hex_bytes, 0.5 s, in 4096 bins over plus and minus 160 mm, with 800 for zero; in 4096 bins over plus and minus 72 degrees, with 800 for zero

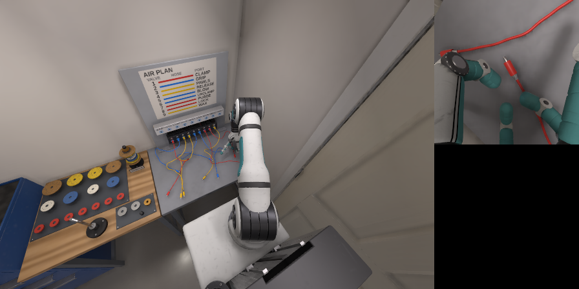R 136 832 643, 7 92 -39, -17 40 90, 33, tips 0 -24 132, 113 -37 129, 15 20 133, -15 20 132, -112 -37 129. Base. Camera 880, 0 77 64, 100 0 0

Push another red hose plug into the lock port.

87D7AC9DB7F8827861CA0800800800800800800800800800800800800800800800800800800
